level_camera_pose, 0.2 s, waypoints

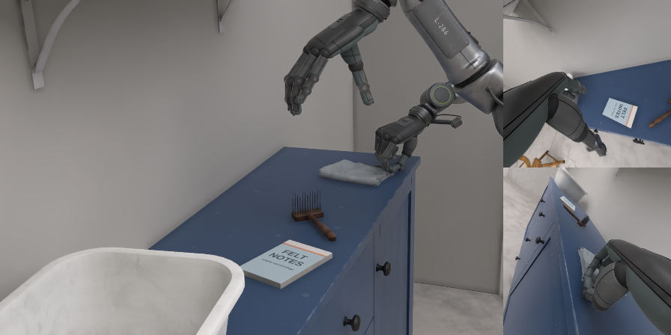R 331 604 1728, -31 95 -9, -77 -31 -55, 0, tips 19 47 128, 23 62 130, 8 53 76, -12 49 68, -25 48 62. L 126 278 1204, 0 100 0, 99 0 17, 114, tips 18 13 147, 25 -124 148, 5 -124 149, -15 -125 145, -33 -123 122. Camera 608, -2 31 95, 100 6 0
R583651682469595491423469445000t500500500i500500500m500500500r500500500l500500500 L531569551500600500599500517114t500500500i500500500m500500500r500500500l500500500

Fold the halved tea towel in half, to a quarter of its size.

R584651681469595490423469445000t505522486i505479484r500502498
